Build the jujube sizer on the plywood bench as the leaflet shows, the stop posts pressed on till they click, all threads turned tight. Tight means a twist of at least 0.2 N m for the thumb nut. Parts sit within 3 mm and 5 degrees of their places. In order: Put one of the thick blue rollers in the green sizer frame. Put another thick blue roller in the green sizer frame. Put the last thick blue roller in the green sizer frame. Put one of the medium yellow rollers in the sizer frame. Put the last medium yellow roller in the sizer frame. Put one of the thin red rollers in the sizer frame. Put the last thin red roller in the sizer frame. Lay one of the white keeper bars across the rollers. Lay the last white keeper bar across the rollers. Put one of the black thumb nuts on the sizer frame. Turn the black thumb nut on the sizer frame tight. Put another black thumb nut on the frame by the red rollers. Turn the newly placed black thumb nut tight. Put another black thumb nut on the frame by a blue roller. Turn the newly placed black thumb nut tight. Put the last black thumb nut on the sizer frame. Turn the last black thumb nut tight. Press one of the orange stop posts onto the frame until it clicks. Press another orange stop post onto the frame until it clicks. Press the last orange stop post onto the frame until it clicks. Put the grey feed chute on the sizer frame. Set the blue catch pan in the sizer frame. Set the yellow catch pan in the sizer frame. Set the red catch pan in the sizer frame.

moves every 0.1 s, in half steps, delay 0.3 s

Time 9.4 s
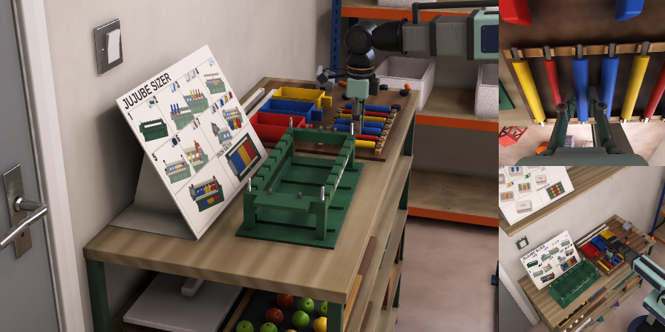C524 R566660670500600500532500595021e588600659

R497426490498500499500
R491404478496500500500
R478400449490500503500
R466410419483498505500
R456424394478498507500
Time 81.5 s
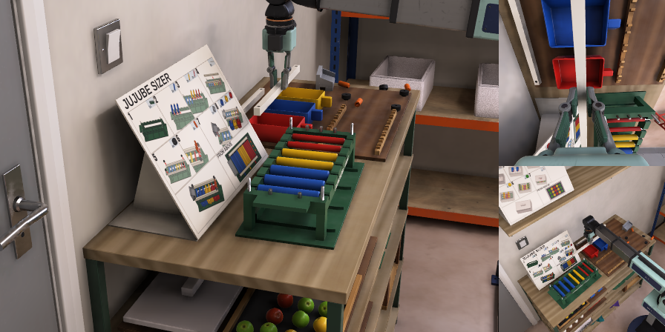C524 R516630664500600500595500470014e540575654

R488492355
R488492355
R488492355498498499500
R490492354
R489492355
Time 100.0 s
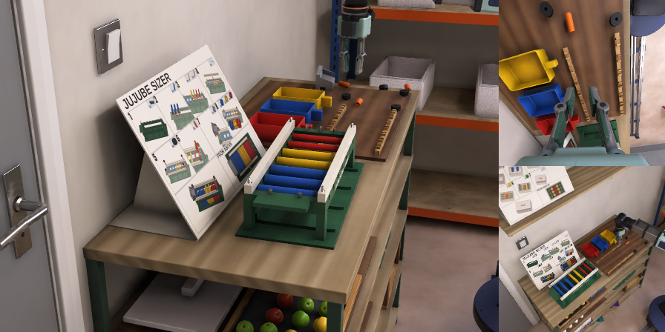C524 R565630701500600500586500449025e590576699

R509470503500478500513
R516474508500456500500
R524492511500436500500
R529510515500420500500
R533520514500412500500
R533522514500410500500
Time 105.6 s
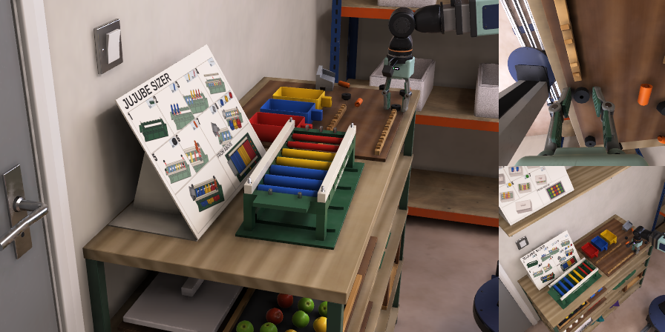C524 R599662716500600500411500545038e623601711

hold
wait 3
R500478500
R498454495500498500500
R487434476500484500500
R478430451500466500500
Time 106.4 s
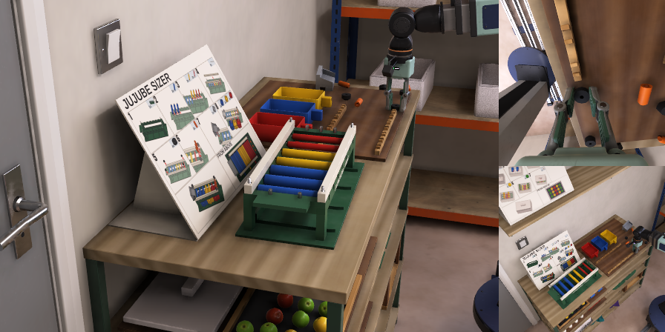C524 R599661716500600500411500545025e623601711

R461440420500446500500
R451452397500430500500
R444462381500420500500
R441466376500416500500
R442466374500416500500
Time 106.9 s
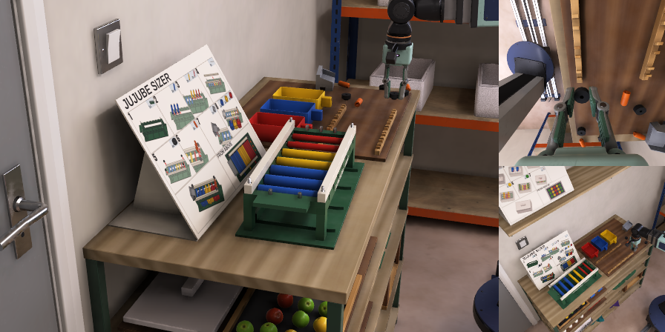C524 R594649706500600500403500523025e619591702

R442468374498416499500
R442466374498414499500
R441468376498414499500
R439468375498414499500
R439468375498416499500
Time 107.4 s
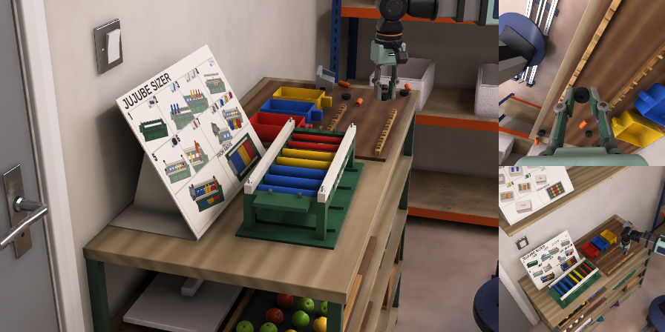C524 R583643682500600501406500467025e608586683

R440468373500416500500
R440468373500416500500
R442468374500414500500
R441466376498414499500
R441468376498414499500
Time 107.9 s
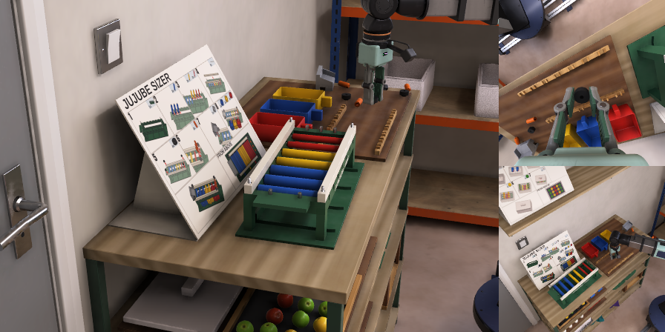C524 R571636658500600501439501420025e595581662

R442470379498418499500
R449478390498426499500
R456486407498438499500
R469502435497456501500
R480516461499472502500
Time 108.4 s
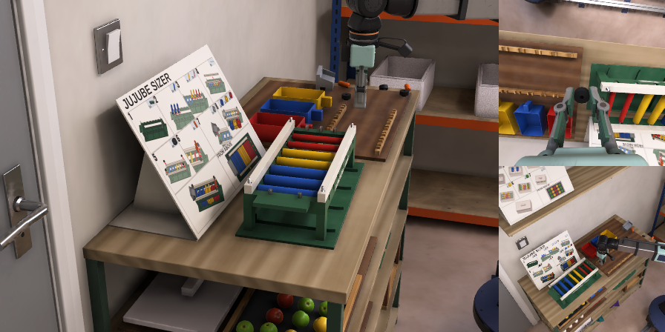C524 R560630634500600501492501400025e583575641

R492524480
R497526490
hold
R500512500
hold
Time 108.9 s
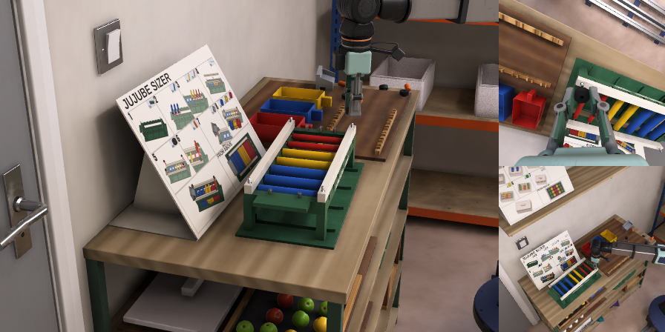C524 R556633625500600500512500401025e579577634

hold
hold
R502504501
R502510501
R502514501
R501516503
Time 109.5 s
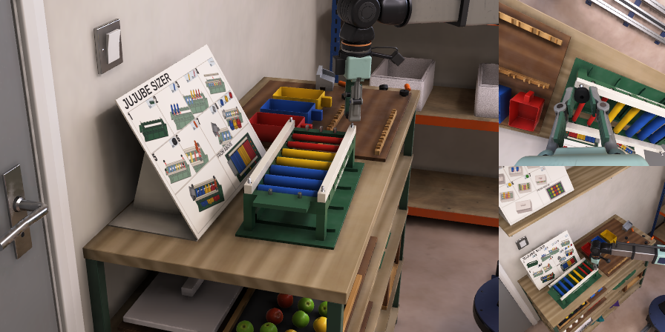C524 R556634625499600500512500401025e579579634

R501516503
R502516501500504500500
R500512500500526500500
R500508500500554500500
R498504499498592499500
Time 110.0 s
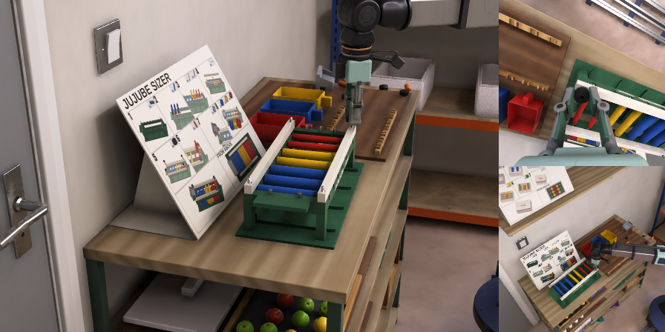C524 R556637625500600500512500401025e580581634

R498504499500622500500
R498504499500640500500
R498504499500650500500
R498504499500652500500
R498504499500654500500
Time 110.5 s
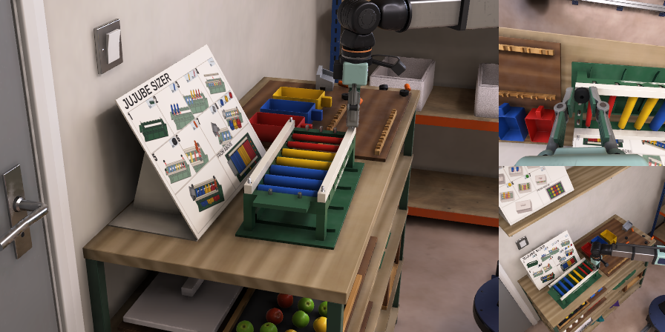C524 R556637625500600500464500407025e579582634

R498504499500654500500
R498504499500654500500
R498504499500654500500
R497504501500654500500
R497504501500654500500
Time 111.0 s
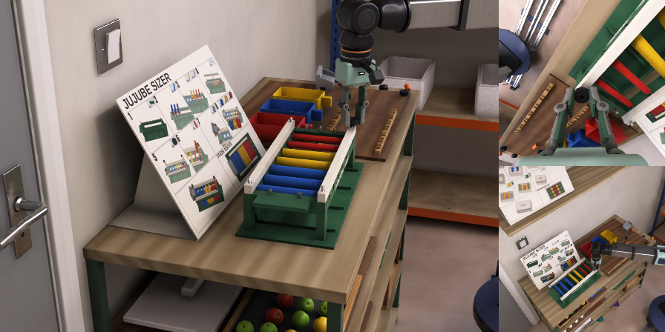C524 R556638625500600500402500481024e579582634

R497504501499654502500
R497504501499654502500
R497504501500654500500
R497504501500654500500
R497504501500656500500
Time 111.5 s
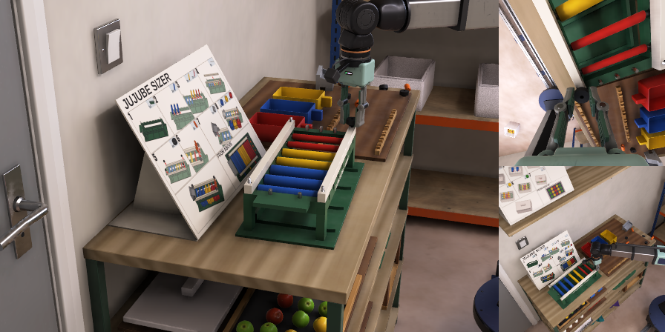C524 R556638625500600500433500574024e579582634

R499504502500656500500
R499504502500654500500
R499504502502654501500
R499504502502654501500
R499504502502654501500
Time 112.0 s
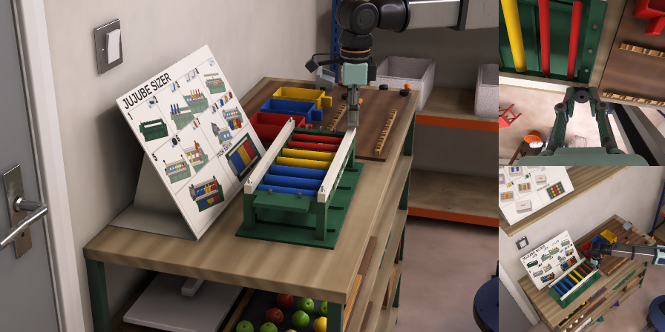C524 R556638625500600500530500595024e579582634

R499504502500654500500
R499504502500654500500
R501504503500654500500
R500504500502654501500
R500504500500652500500
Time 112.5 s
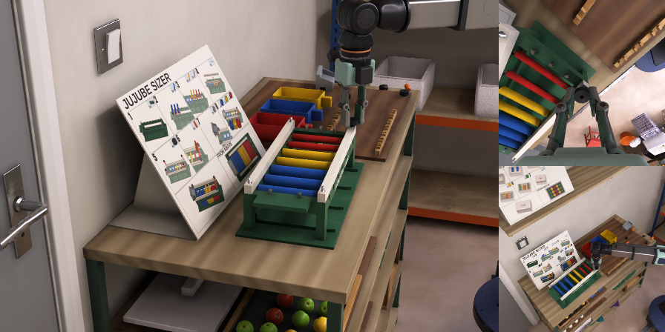C524 R556638625500600500597500524024e579582634

R500504500500636500500
R500504500500612500500
R500504500500574500500
hold
hold
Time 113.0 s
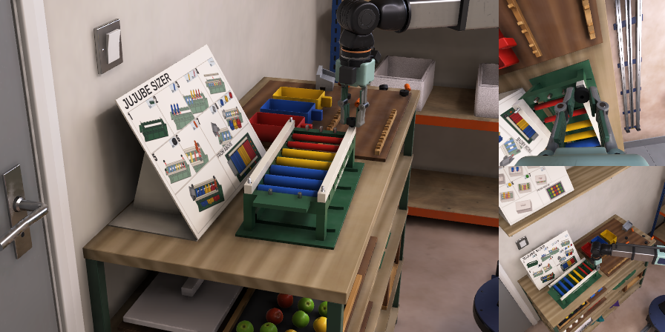C524 R556638625500600500574500432024e579582634

hold
hold
hold
R499504502500502500510
hold
